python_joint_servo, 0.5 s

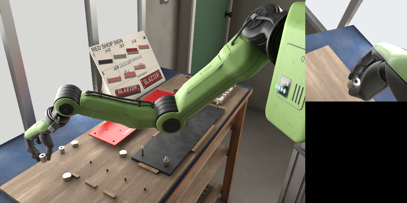R joints 36 15 73 -74 21, 663 -319 62, 0 0 -100, 90 -43 0, 11, tips 13 32 125, 24 57 126, 6 59 125, -10 40 61. Torso joints 739. Base. Camera 498 387 579, -22 -86 -45, -97 24 1
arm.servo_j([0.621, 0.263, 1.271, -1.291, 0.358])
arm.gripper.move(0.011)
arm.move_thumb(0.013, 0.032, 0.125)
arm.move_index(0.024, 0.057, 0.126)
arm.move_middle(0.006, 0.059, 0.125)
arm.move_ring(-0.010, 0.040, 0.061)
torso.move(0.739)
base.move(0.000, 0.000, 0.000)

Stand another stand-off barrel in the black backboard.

arm.servo_j([0.409, 0.219, 1.790, -1.592, 0.331])
arm.gripper.move(0.000)
arm.move_thumb(0.017, 0.046, 0.121)
arm.move_index(0.023, 0.050, 0.124)
arm.move_middle(0.006, 0.054, 0.123)
arm.move_ring(-0.010, 0.041, 0.057)
